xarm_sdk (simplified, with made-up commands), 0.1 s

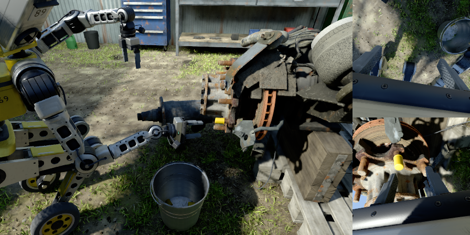R 575 -437 504, 92 -38 -13, -16 -4 -99, 55. L 461 -68 742, 0 0 -100, 0 -100 0, 110. Camera 5 -991 1096, 51 65 -56, 78 -62 0
right.set_servo_cartesian([574.8, -436.8, 504.5, -97.5, -5.5, -111.8])
right.set_gripper_position(427)
left.set_servo_cartesian([460.7, -67.7, 742.1, -180.0, 0.0, 0.0])
left.set_gripper_position(850)

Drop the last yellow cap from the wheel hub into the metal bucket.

right.set_servo_cartesian([618.9, -452.1, 519.0, -91.3, -1.6, -114.4])
left.set_servo_cartesian([460.7, -67.6, 741.9, -180.0, 0.0, 0.0])
